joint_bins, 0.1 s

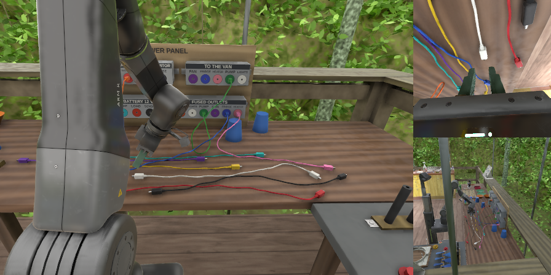R joints 8 30 101 39 56 -116, 444 14 63, 6 52 -85, -99 10 0, 24. Torso joints 380. Base. Camera -136 -151 443, 89 -7 -46, -7 -100 2

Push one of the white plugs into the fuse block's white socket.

128 128 129 128 127 127 57 128 128 128 128
